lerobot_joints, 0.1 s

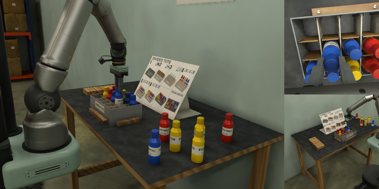R joints -1 22 36 110 -16 53 44, 436 234 151, 0 0 -100, 0 100 0, 26. Torso joints 522. Base. Camera -97 -867 482, 50 82 -28, 86 -52 1
{"j1.pos": -0.6, "j2.pos": 21.9, "j3.pos": 36.3, "j4.pos": 110.4, "j5.pos": -16.1, "j6.pos": 52.8, "j7.pos": 44.5, "grip.pos": 23, "t1.pos": 521.9, "forward.pos": 0.0, "left.pos": 0.0, "turn_left.pos": 0.0}

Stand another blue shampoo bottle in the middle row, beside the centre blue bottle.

{"j1.pos": -1.2, "j2.pos": 24.4, "j3.pos": 35.8, "j4.pos": 112.0, "j5.pos": -18.5, "j6.pos": 49.3, "j7.pos": 46.6, "grip.pos": 0, "t1.pos": 521.8, "forward.pos": 0.0, "left.pos": 0.1, "turn_left.pos": 0.0}
